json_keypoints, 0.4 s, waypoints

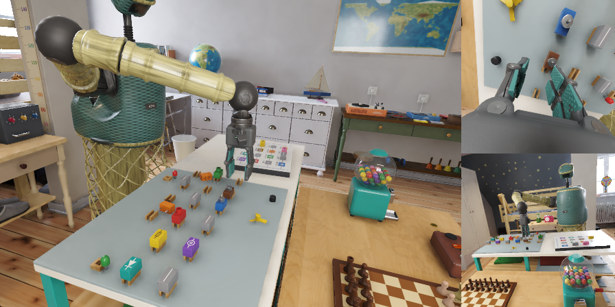R 848 -135 103, 1 1 -100, -93 -38 -1, 44. Base. Camera 1306 -755 441, -59 73 -34, 77 64 5
{"arm": {"points": [846.9, -136.5, 223.1, 877.5, -123.2, 103.4, 818.3, -147.4, 102.7]}, "base": [0.0, 0.0, 0.000]}

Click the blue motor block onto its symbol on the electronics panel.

{"arm": {"points": [860.7, -234.0, 215.3, 891.8, -222.1, 95.6, 832.2, -245.1, 94.9]}}
